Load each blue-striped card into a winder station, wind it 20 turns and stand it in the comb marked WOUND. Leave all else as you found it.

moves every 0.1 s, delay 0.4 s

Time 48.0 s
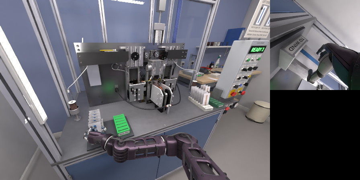C526 R447603339465508593407499464037t513506594i512574595m505537562r492533555l482533550e551598312 E480526

Rt501506500i501492499m500500498r500500498l500500498
R500500498501500500500t500507500m500500497l501500498
R500499497502500501500r500500497
R501498496503500501500m500500497l501500498
R501498496503500501500t500501499r500500498
R501499495503500501500m500500497r500500498l500500498
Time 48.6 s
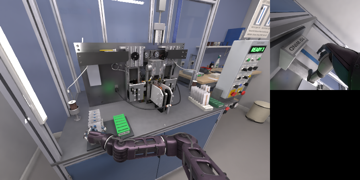C526 R447603339465508593406499465031t513509594i513569594m505537561r492533554l482533549e551599311 E480526

R501498494503500501500r500500498l500500498
R501492494503500501500m500500497r500500498
R500483494r500500498l500500498
R500472495m500500498r500501498
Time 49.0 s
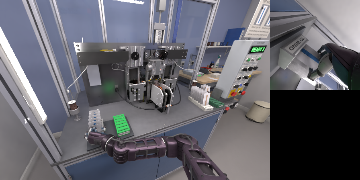C526 R448603338465505593406499465027t513512594i513567594m505537558r492533552l483533547e551600310 E480526

R500462496m500501498l500501499
R504456497l500501499e503467513
R510453499501500500500r500501499e509463512
R514458501t500502499i500498498l500501499
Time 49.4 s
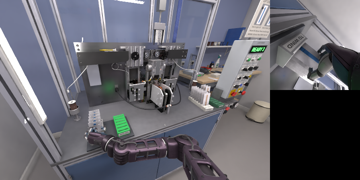C526 R448599337465501594406499465028t514511594i514567594m505537554r492533549l482533544e551598311 E480526

R513467501501500500500
R509477500t500500498i500501498m500499510r500499508l500498507
R503489500t500498498m500499507r500499506l501498505
R500496499l500499504
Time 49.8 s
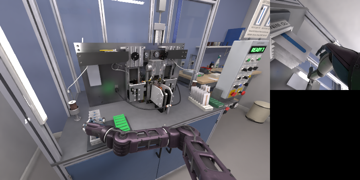C526 R451582338465501594406500465027t513512593i513566594m505538553r492534548l482534543e554585316 E480526

Rm500500503r500500502l500500501
Rl500500502
Rt500495503i499507505
Rt499492506i499508506
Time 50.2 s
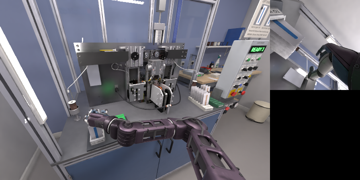C526 R454575338465500594406500465026t513513591i513566591m505537560r492534553l482533548e556581317 E480526

hold
Rt500496503
R500500497
R502499492
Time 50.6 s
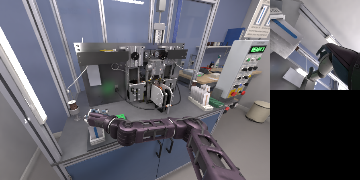C526 R454574338465500594406500465029t513511591i513568593m505536562r492533555l482533549e556581317 E480526

R504499487
R504499485
R504500486
hold
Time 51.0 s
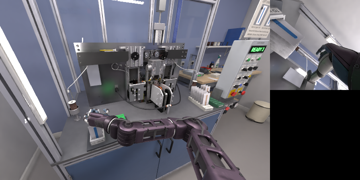C526 R454575337465500594406500465039t513504597i512574597m505536562r492533555l482533550e556581316 E480526

R501500496
hold
hold
R498501499t500501499i500499499
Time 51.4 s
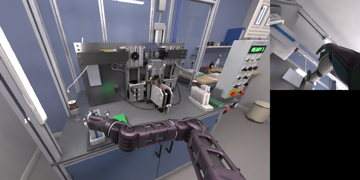C526 R456574332465500594406500465039t513504597i512574597m505536562r492533555l482533550e557581316 E480526

R496511498499500500500t500503500i501497500
R494524497498500499500t500512499i501489499m500500498r499501499l500500499
R492538496497500498500t500503500i500497500m500500499r499500500l501500500
R490548496497500498500t501509499i501491498m500500498r500500499l500500499
R489552496496500498500t501514497i502486496m500500497r500500498l500500498e494531490
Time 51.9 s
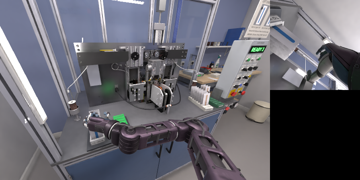C526 R456575332465500594406500465038t513504596i513573597m505536562r492533555l482533550e556583316 E480526

R489548498t501516496i502485495l500500498e495527490
R491534503498499499500t499490499i498512500m500500502r500500502l500500501
R492520508t499484500r500500502
R495507507m500500503
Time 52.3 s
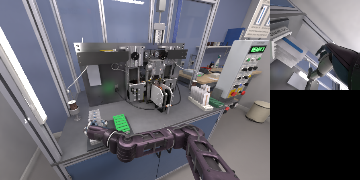C526 R453591331465505593406500465024t513513596i514564596m505536561r492534554l482533549e554594313 E480526

Ri500505500r500500501
hold
hold
hold
